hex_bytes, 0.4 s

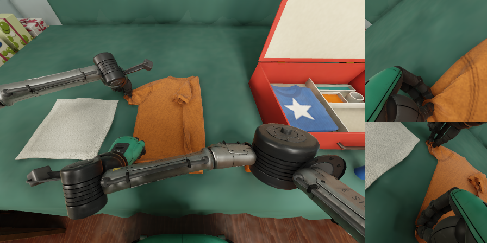R -155 420 142, 0 100 0, 2 0 100, 0, tips 16 44 122, 23 56 125, 6 53 123, -10 43 56, -22 42 51. L -216 421 411, 0 100 0, 42 0 -91, 0, tips 17 -46 121, 23 -60 125, 5 -54 123, -10 -43 56, -22 -42 51. Base. Head 0 27. Camera 435, 0 83 56, 100 0 0

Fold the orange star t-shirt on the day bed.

7F07FE7D87FA81F7FFFFF80080080080080080080080080080080080080080080082581479C7EB7E6821FFF800800800800800800800800800800800800800800800800800800800800
